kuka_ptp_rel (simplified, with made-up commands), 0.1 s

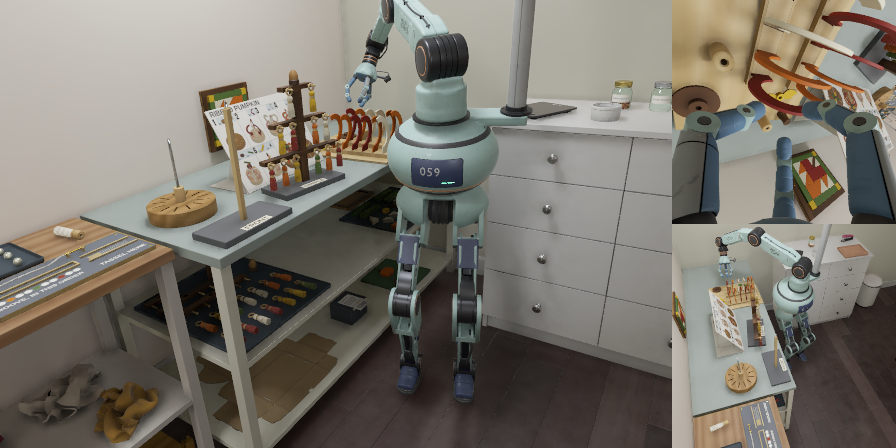R joints 153 69 55 29 85 -134, -498 -368 938, 49 -24 -84, 74 -39 55, 44, tips 0 -30 146, 26 15 146, -26 15 147. Torso joints 288. Base. Camera 1442 134 1283, -87 -28 -40, -28 96 -7

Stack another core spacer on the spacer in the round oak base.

PTP_REL {A1 0.58, A2 2.22, A3 -2.27, A4 -0.29, A5 0.28, A6 -0.40}
